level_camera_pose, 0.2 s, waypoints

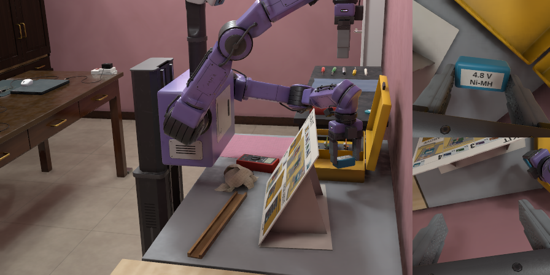R 353 268 1459, 0 100 0, 26 0 96, 94. L 416 650 1652, 1 100 -1, 97 -1 24, 67. Base. Camera 756, -1 32 95, 100 4 0
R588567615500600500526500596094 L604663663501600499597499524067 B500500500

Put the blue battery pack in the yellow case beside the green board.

L600661679500600500593500536057
